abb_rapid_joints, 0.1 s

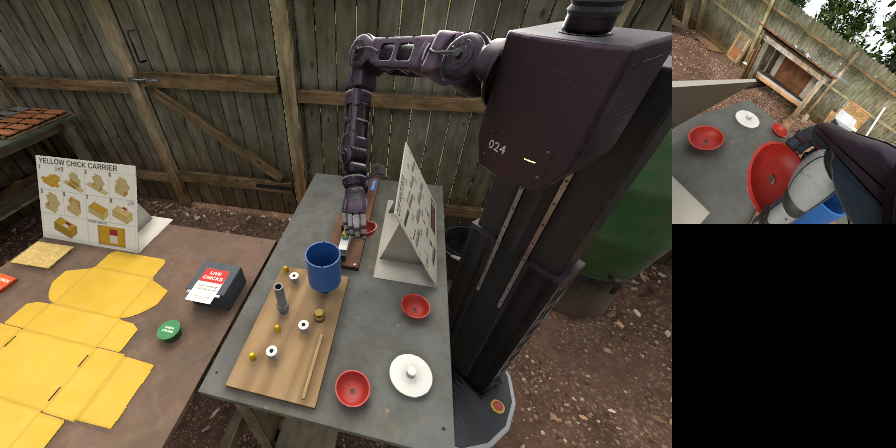R joints 30 89 -93 115 5 14 46, 245 -260 195, -1 23 -97, 61 77 17, 71, tips 12 -6 104, 18 77 105, 3 78 105, -11 72 102, -23 74 91. Torso joints 851. Base. Camera 628 252 758, -38 -66 -65, -85 52 -3
MoveAbsJ [29.9,88.7,-93.1,115.0,4.9,13.9,45.6], vmax, fine, tool0;
g_MoveTo 71.1;
Set_thumb [12.0,-6.0,104.4];
Set_index [18.2,77.4,104.8];
Set_middle [3.2,78.0,105.0];
Set_ring [-10.6,72.4,101.8];
Set_little [-22.7,74.0,91.3];
Set_torso [850.8];
Set_base [0.0,0.0,0.0];

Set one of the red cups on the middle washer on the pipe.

MoveAbsJ [28.8,94.0,-93.9,108.9,-7.8,26.1,47.1], vmax, fine, tool0;
g_MoveTo 56.1;
Set_thumb [12.0,9.0,106.6];
Set_index [17.8,68.7,105.6];
Set_middle [3.2,74.2,104.7];
Set_ring [-10.4,71.6,101.7];
Set_little [-22.6,74.1,91.2];
Set_base [0.1,0.2,0.0];
